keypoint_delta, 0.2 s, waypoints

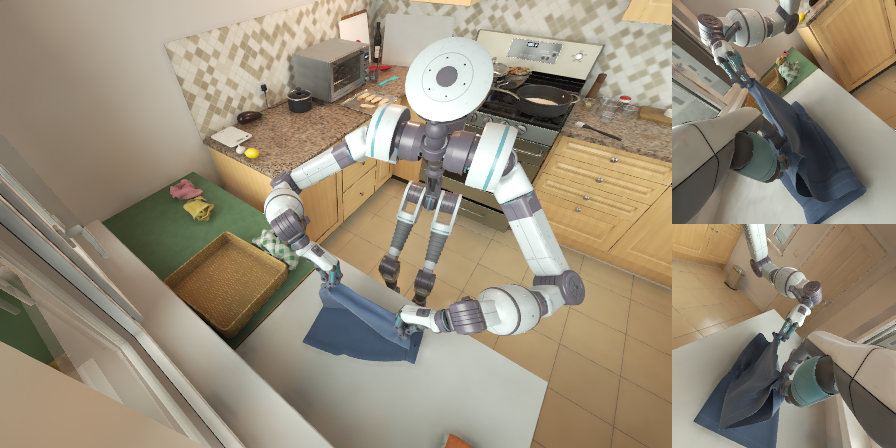R -65 890 593, 2 98 -22, 87 -13 -48, 0, tips 23 65 149, 29 83 154, 6 53 150. L 200 990 454, -19 98 -10, 87 12 -48, 0, tips 24 -65 149, 30 -85 154, 7 -54 151. Base. Camera 1859, -3 71 70, 100 4 0

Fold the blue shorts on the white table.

R500500500t501514493i500485495m500498499 L501500500499500500499500500t500487493i499513497m500503499 B500500500
